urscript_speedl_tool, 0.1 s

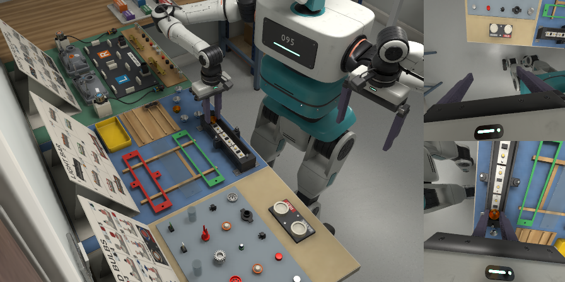R -20 1020 1111, 0 100 0, -86 0 -51, 30. L 373 766 771, 0 100 0, -68 0 73, 128. Base. Camera 1908, -2 72 70, 100 2 0

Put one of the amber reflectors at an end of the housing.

speedl(in_tool([0.000, 0.000, 0.000, 0.00, 0.00, 0.00]), a=5) # right
rq_move(165) # right
speedl(in_tool([0.000, 0.000, 0.000, 0.00, 0.00, 0.00]), a=5) # left
rq_move(0) # left
set_base([0.000, 0.000, 0.00])
